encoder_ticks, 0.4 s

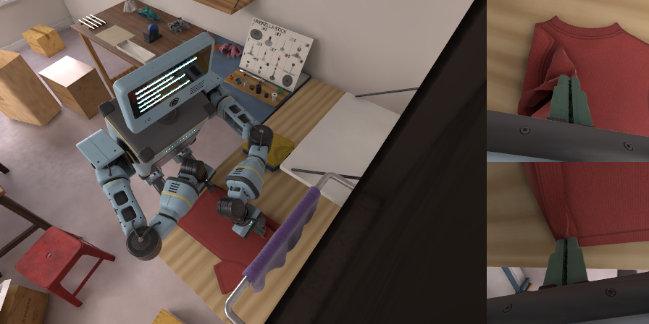R joints 112 20 -90 134 -105 80 -71, 291 7 823, -2 26 -97, 8 -96 -26, 2. L joints 118 -2 -88 71 -123 100 -107, 607 -13 864, 39 29 -87, 11 -96 -27, 2. Torso joints 334. Base. Camera 848 -311 1854, -42 40 -81, 73 68 -4
3319,2277,1018,3578,856,2956,1244,2,3388,2027,1051,2860,652,3189,831,2,334,0,0,2048

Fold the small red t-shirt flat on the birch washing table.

3291,2326,1008,3603,811,2920,1224,0,3362,1946,1010,2748,631,3161,813,0,334,0,0,2048
